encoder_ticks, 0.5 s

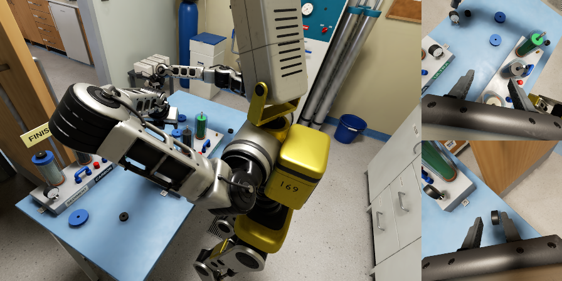R joints 85 26 -90 43 -64 59 -50, 670 -164 116, 31 51 -80, 85 -53 -1, 36. L joints 134 27 -126 119 -67 31 14, 400 -7 220, 23 -50 -84, -90 -43 0, 67. Torso joints 439. Base. Camera -17 498 717, 31 -69 -66, -88 -47 8
3014,2346,1022,2539,1324,2719,1479,36,3570,2351,619,3400,1285,2397,2202,67,439,0,0,2048

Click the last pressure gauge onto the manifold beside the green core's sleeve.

2981,2304,1025,2488,1319,2672,1479,36,3551,2597,615,3421,1244,2560,2117,67,440,0,0,2048
